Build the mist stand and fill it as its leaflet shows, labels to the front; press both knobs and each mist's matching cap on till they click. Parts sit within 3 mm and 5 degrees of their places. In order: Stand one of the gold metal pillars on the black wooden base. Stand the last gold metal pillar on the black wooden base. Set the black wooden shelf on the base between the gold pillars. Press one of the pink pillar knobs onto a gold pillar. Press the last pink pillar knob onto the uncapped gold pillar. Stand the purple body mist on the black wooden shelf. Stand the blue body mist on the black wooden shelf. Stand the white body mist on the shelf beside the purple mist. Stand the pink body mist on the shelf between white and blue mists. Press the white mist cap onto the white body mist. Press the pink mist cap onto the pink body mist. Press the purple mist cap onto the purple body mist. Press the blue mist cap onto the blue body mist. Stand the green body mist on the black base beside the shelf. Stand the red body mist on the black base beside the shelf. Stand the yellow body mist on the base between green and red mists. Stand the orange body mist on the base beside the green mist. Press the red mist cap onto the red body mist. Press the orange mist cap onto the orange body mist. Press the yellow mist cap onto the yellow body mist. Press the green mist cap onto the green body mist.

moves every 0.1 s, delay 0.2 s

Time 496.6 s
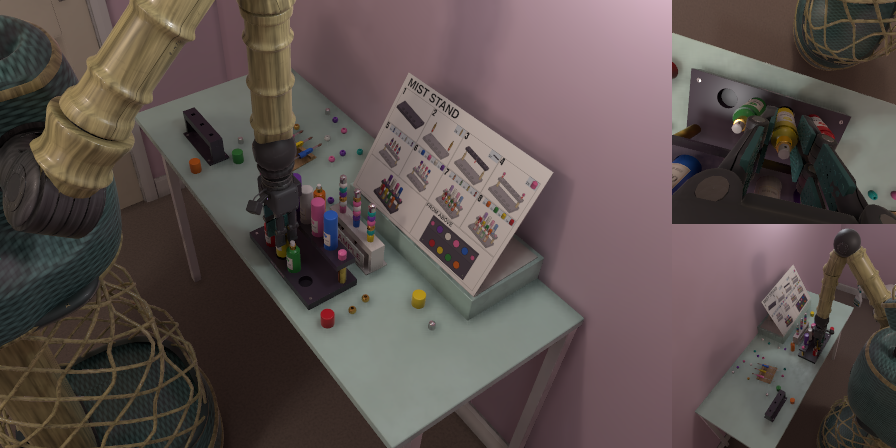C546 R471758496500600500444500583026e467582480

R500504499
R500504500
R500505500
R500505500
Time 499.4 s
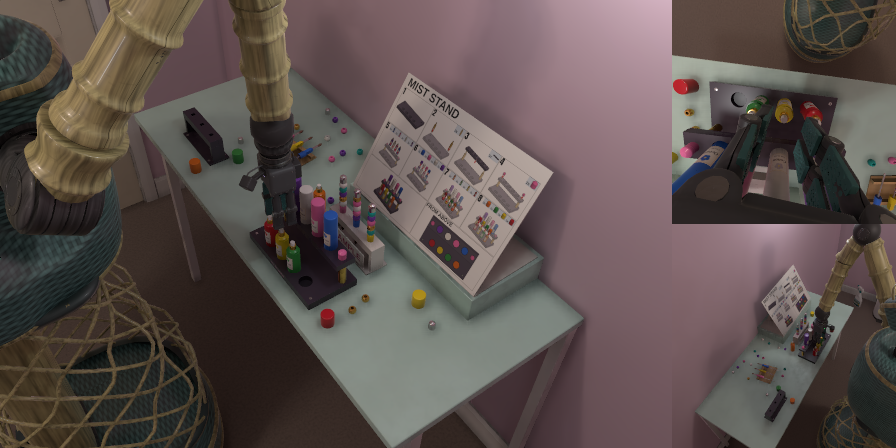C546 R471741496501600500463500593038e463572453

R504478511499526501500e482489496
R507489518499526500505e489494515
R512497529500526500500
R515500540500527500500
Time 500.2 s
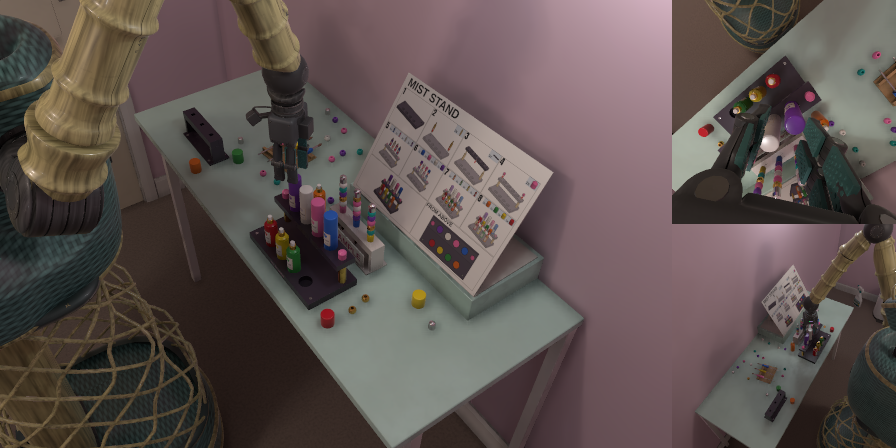C546 R478725514500600499540501592043e452565457

R516502541501526500500e495509538
R512505534501525500504e494509535
R509512525500526499500e495511535
R508520518500526499500
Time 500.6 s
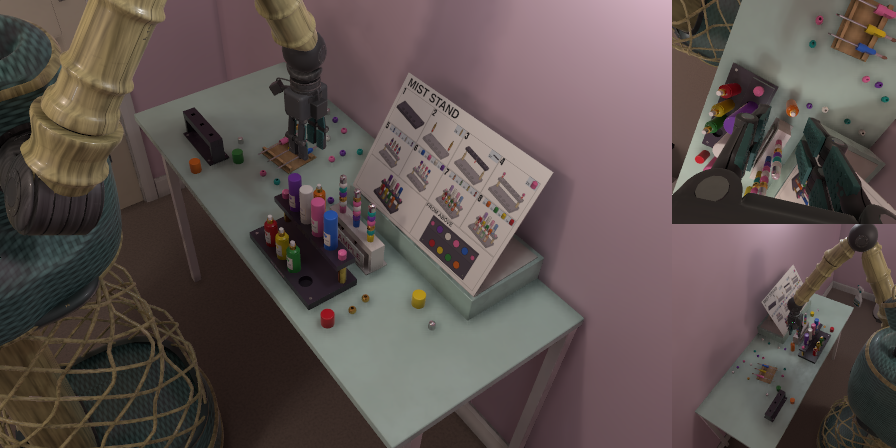C546 R486725533499600500573501568043e451569474

R506532514501526499500
R505541511501526499500
R502542506500523500500
R501536503500517499500
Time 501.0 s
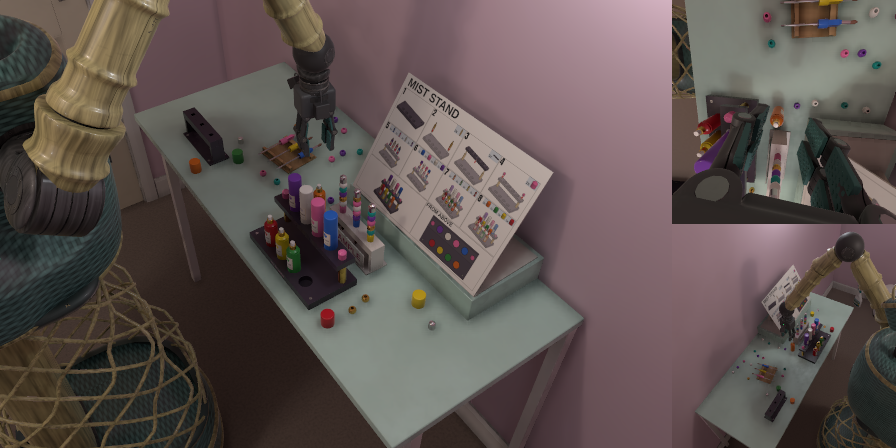C546 R490734543500600500594500534047e450576491

R499524500501510499500
R499510499
hold
R500499499500500500500
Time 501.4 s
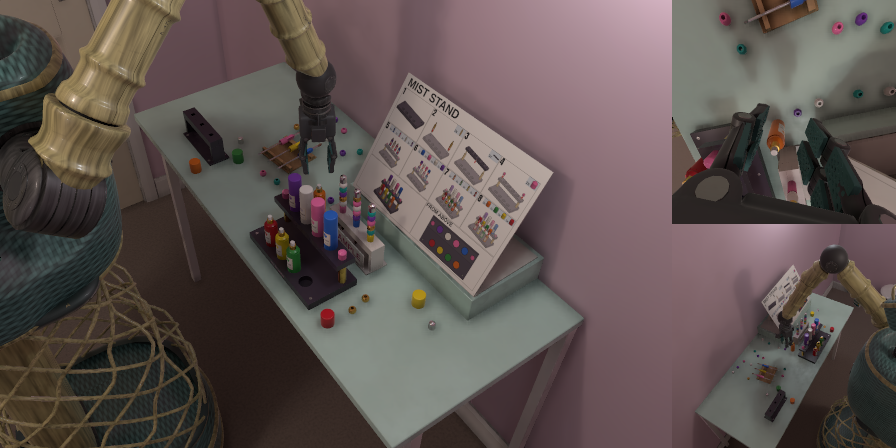C546 R490749545500600500600500508047e453585504

hold
R499500495500494500500e506499493
R499501487500483500500e512498485
R500502481500476500500e515498481
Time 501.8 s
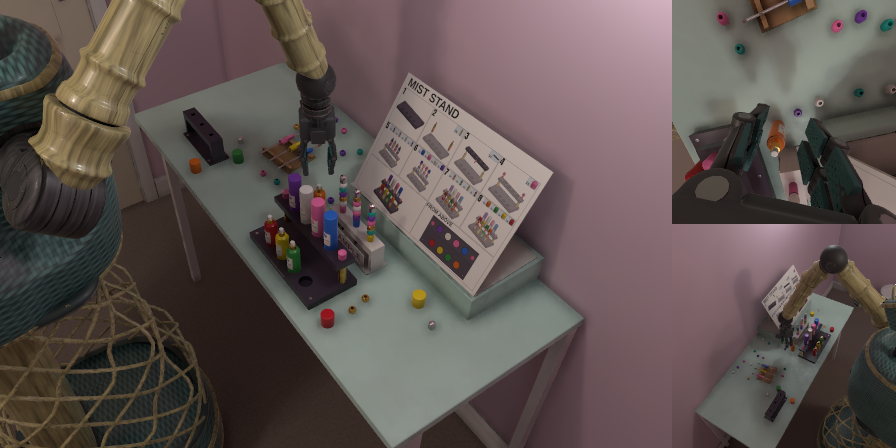C546 R490750544500600500600500507047e453585504

R501503481500475500495e516499481
R501511485500481500500
R501522490500491500493
R501529493500497500500
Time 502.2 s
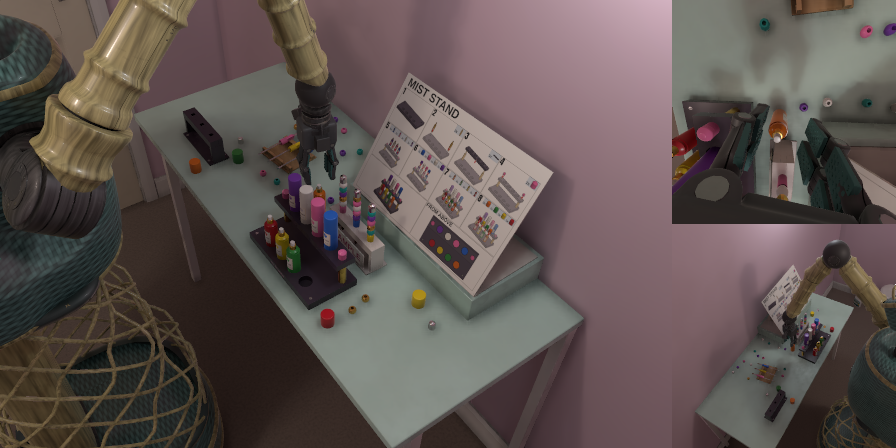C546 R490751537500600500593500538045e459585496

R502528495
R501520497
R499508499500500500461
hold
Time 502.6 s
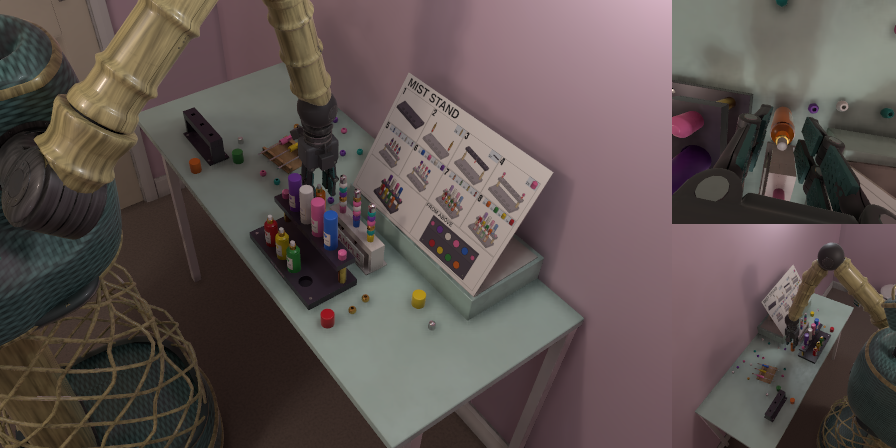C546 R491762534500600500589500546039e465592499

hold
hold
hold
hold
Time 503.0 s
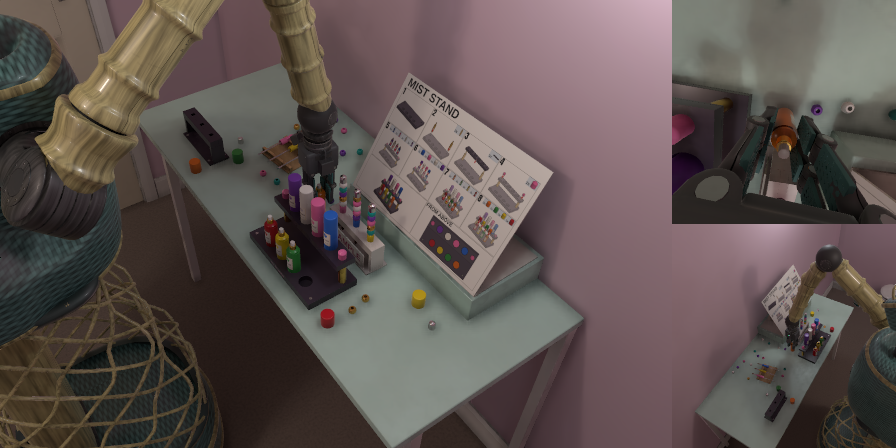C546 R491764534500600500589500546027e466594500

R500482500500496500500
R500463499500490500500e490474475
R500452498500485500500e489468464
R500449498500481500500e490469458
R500448498499478500500e492471453
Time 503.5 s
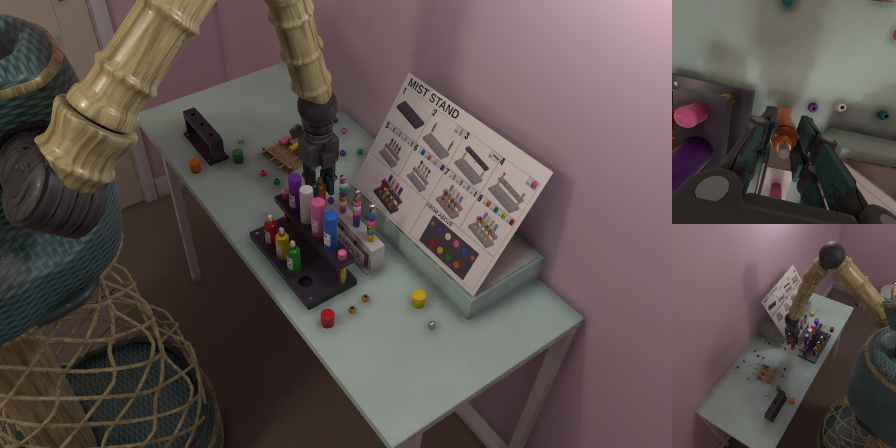C546 R491756533500600500585500552026e464588495

R500448496499475501500e494474450
R499452493500474501500e497479450
R499456492500473501500e500484449
R499463491500473500500e503490452
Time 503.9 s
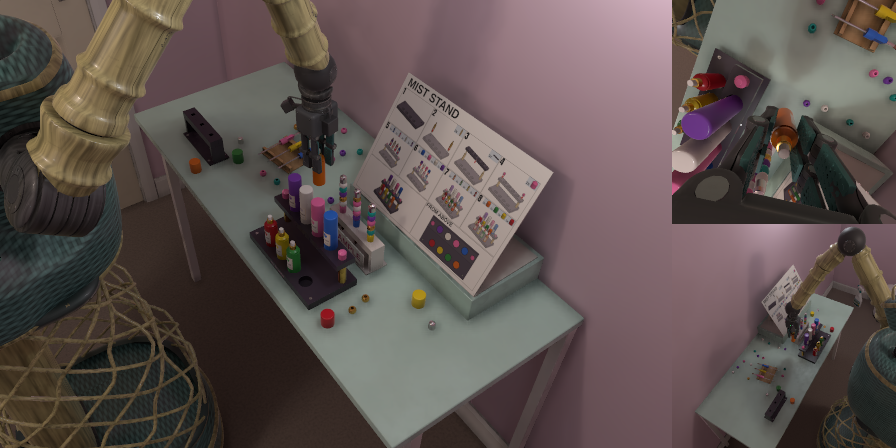C546 R491734532500600500564500577026e459575476

R499470489499473500500e506495455
R498477487499473500500
R498484485500473501500
R497491480500473501500
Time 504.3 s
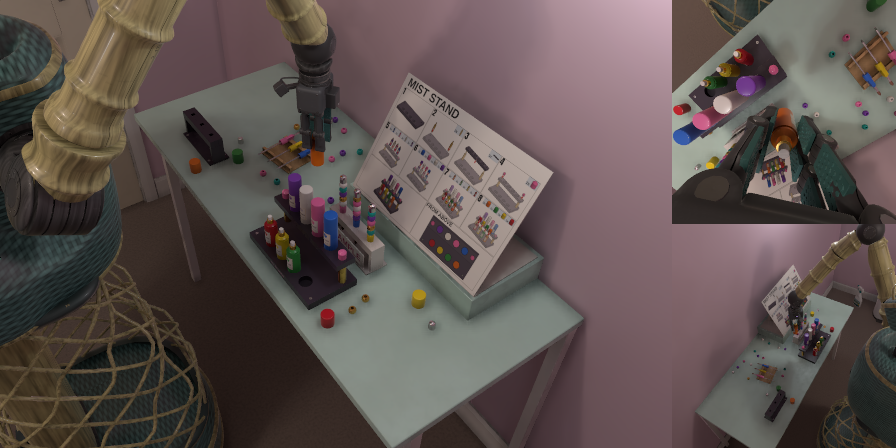C546 R490717528500600500528500596026e460569454

R497496473499474500500
R496498464499474500500e508507453
R494499456500474500500e508510443
R494499452500473500500e504511439
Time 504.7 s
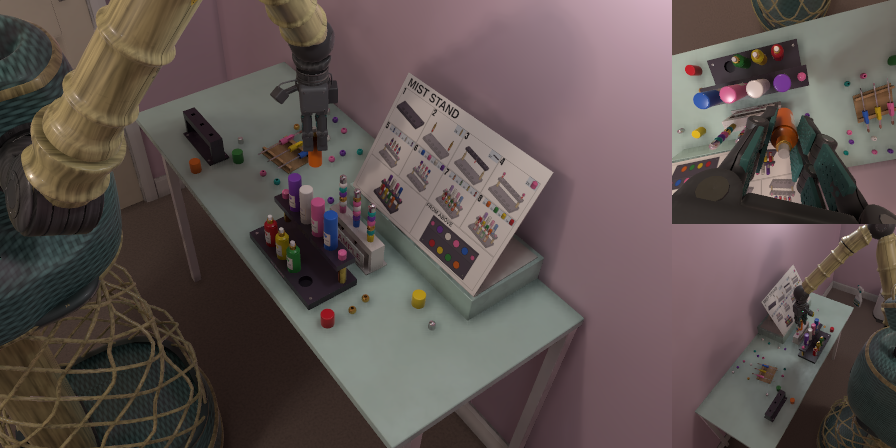C546 R489712519500600500487500599026e463570437

R494500452499473500500e502513440
R494500455499474500500
R494500458499474501500
R495503467499474500500
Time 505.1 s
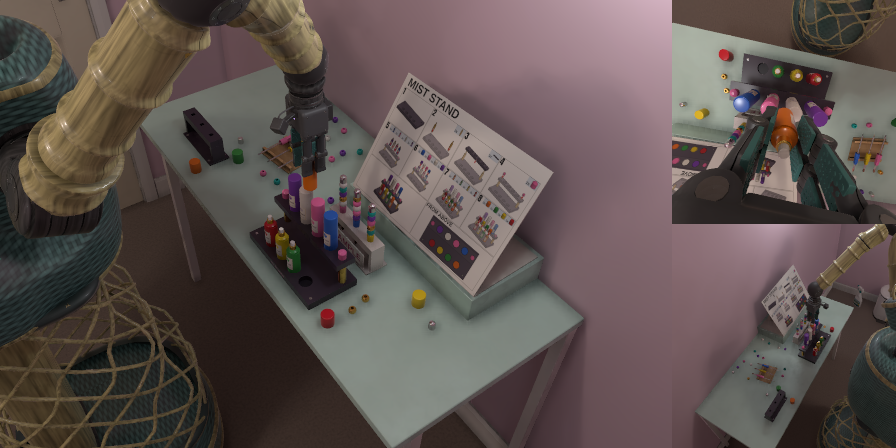C546 R487712498500600501448499585026e465576410

R497508477499473500500e506520468
R498515484498473500500e512522478
R498522487499473500500e515522485
R498530488500473500500e518522492
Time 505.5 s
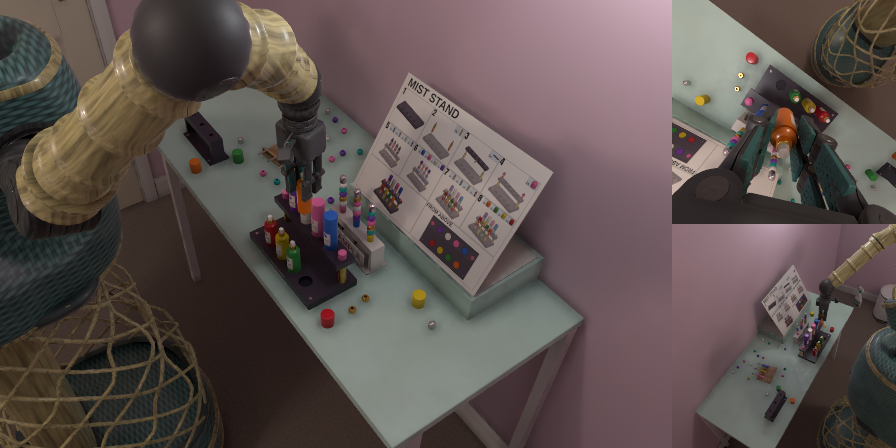C546 R484714484500600501418499557026e466584389

R499537489500473500500e522523498
R499544492500474500500e526524506
R499548495500475500500e528524513
R499550497500477500500e529524518
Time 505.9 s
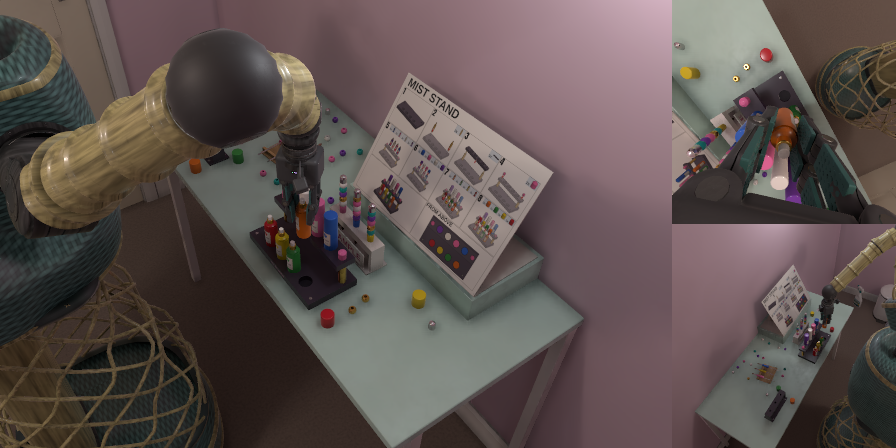C546 R484727478500600500402500519026e474594385

R499548498500480500500e529524521
R499540499500485499500e524521519
R499530500501491499500e517516515
R499515500
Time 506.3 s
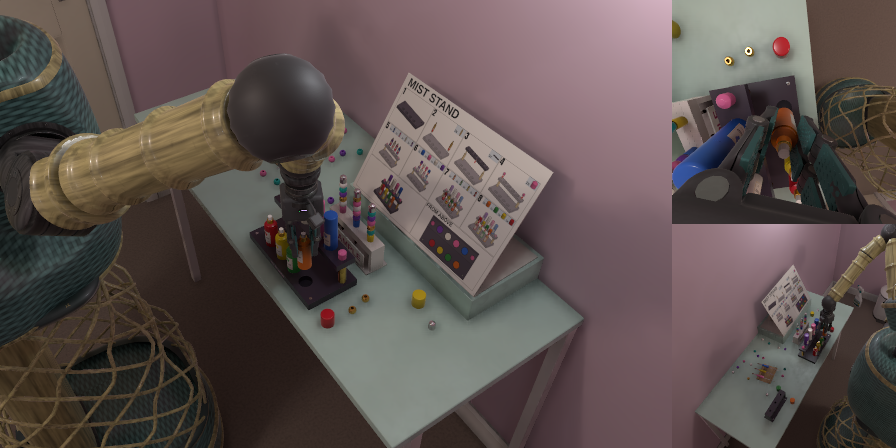C546 R484749476499600499401499483026e487605393

R499504500
hold
hold
hold
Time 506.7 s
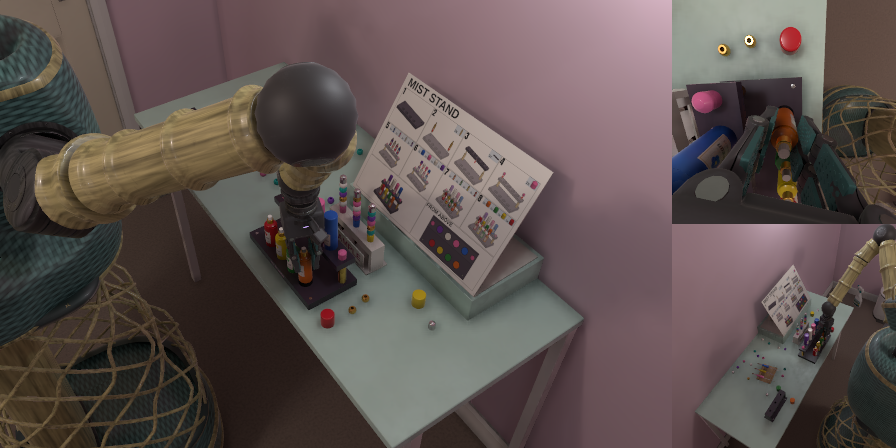C546 R484757476500600500403500476026e492610397

hold
R500500500
R500502500
R500504500
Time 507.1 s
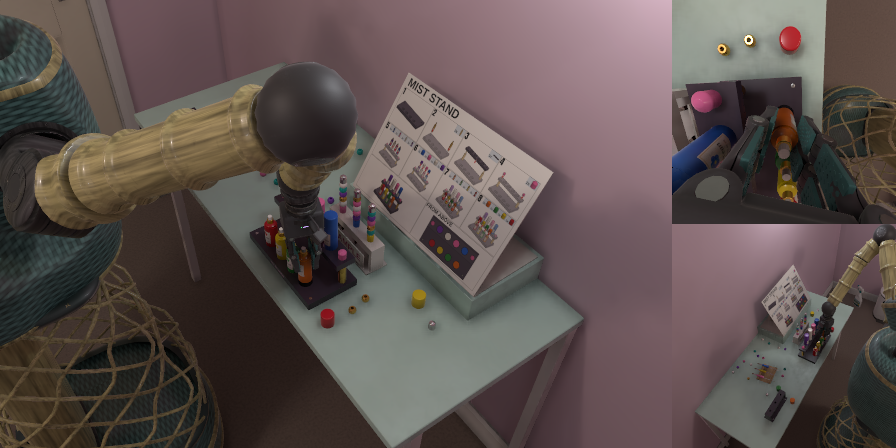C546 R484757476500600500403500476026e492610397

R500505500
R500505500
R499505500
R499504500
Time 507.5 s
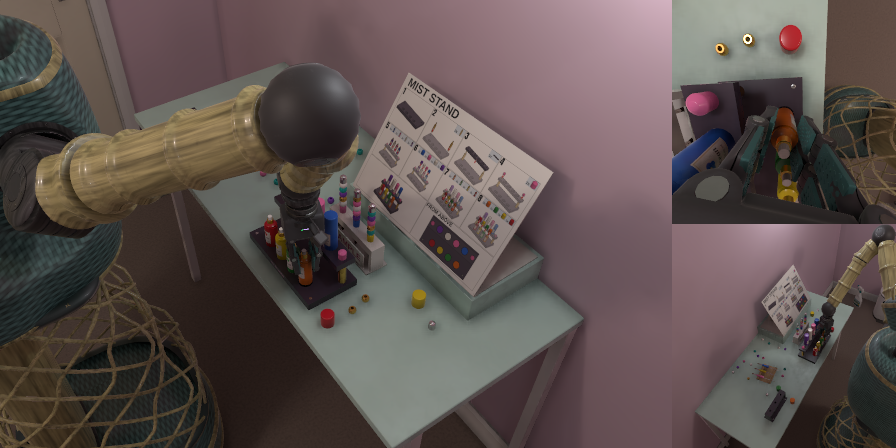C546 R484759476500600500403500476026e493610398

R500504500
R500505500
R500505500
R500504501
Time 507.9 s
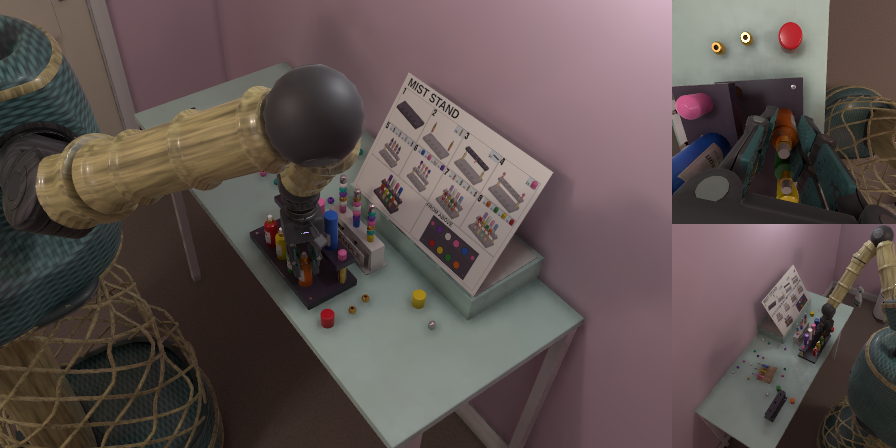C546 R484761476500600500403500476026e494612399

R499504501
R499504500
R500499500
hold
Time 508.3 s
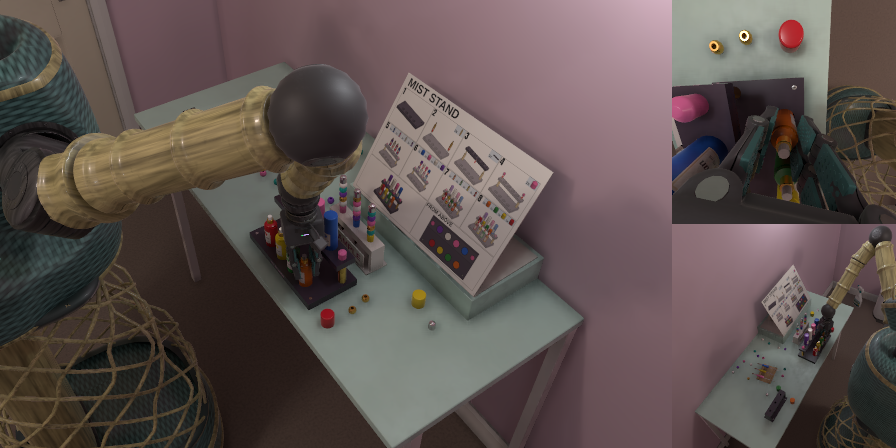C546 R484763476501600500403501476026e495613401

hold
R499500501
hold
hold
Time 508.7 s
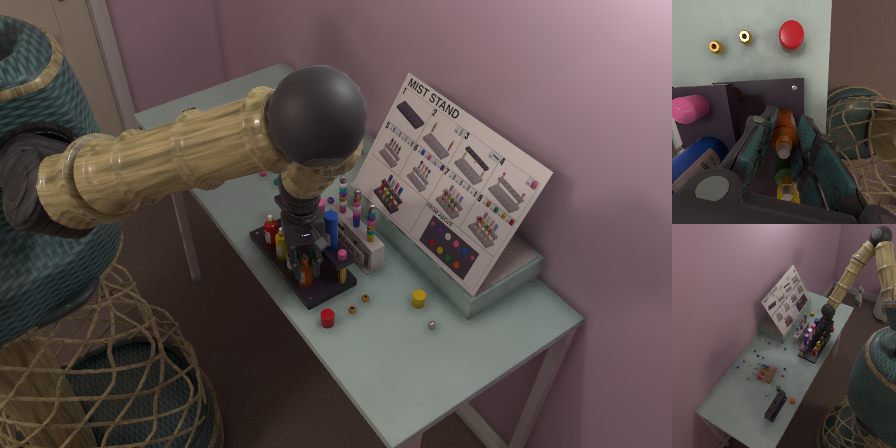C546 R484763476500600500403500476026e495612400

R500500500500500500515
R500500500500500500507
hold
hold
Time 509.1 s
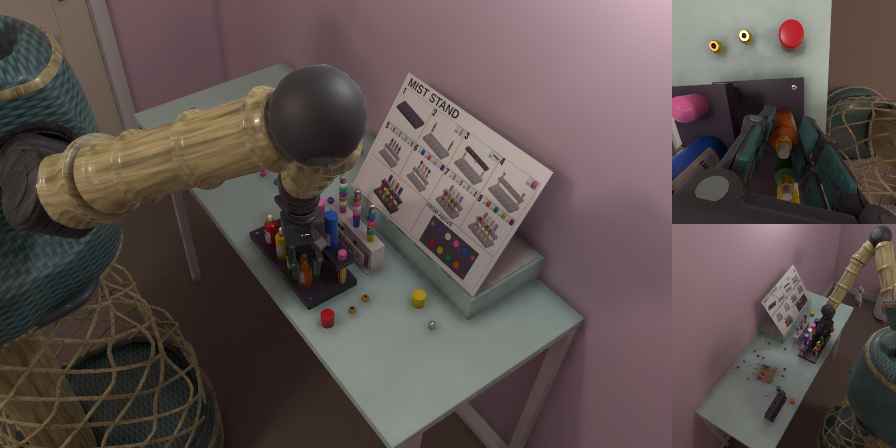C546 R484763476500600500403500476039e495612400

R500489500
R500471500e483482485
R503463492500500500505e476481470
R509469477e472488457
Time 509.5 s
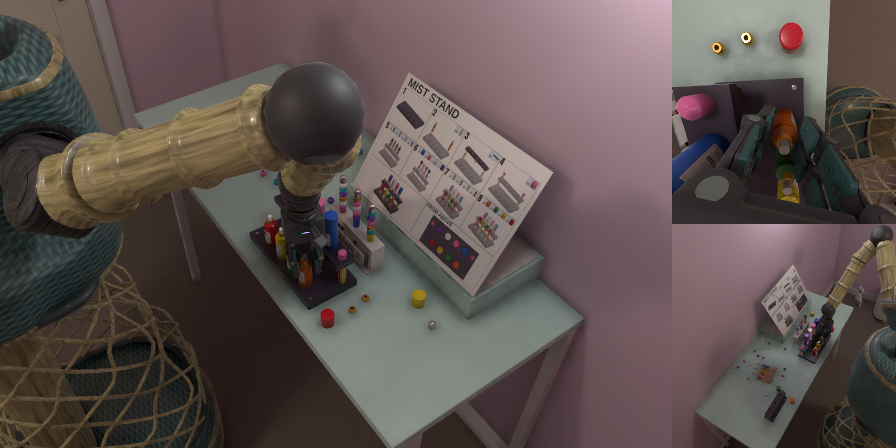C546 R484760476500600500403500476034e494611400

R516482464499500500507e472498450
R522493455e473506447
R522505454499500500504e478510455
R520516457e487513468
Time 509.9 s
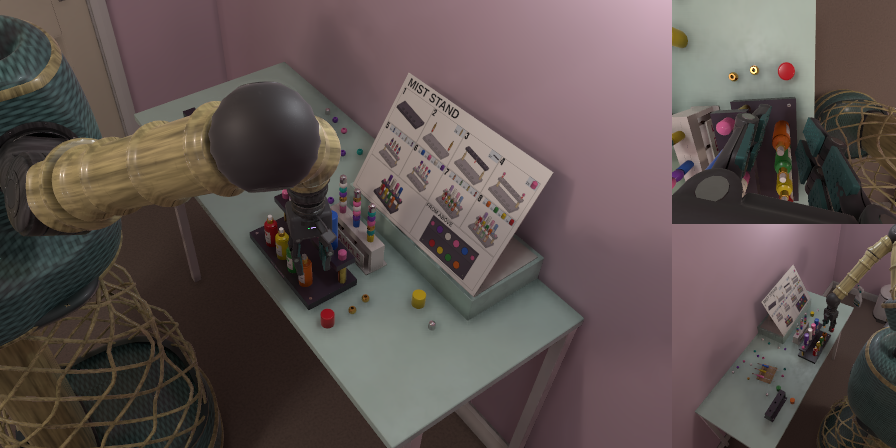C546 R489748464500600501403500476042e482606382

R515526469499500500500e499516484
R508532484e512518499
R503528494e515516505
R500513498
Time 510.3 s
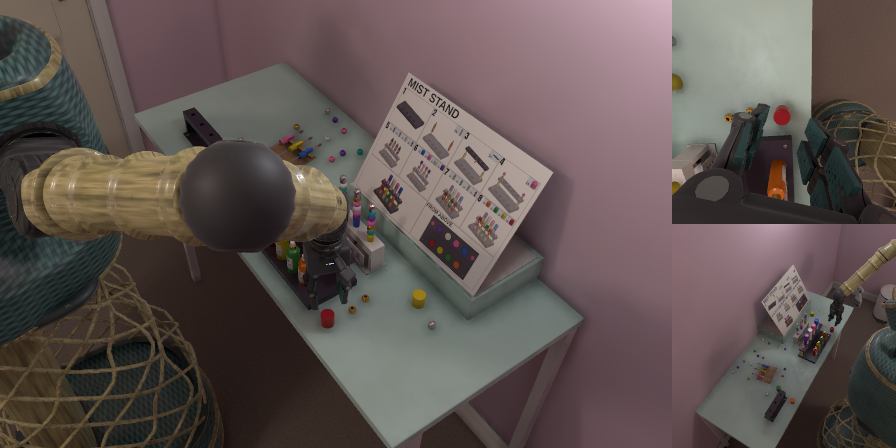C546 R496756449500600501403500476046e476612366

R499502500500500499505
hold
R499500501500500500497
hold
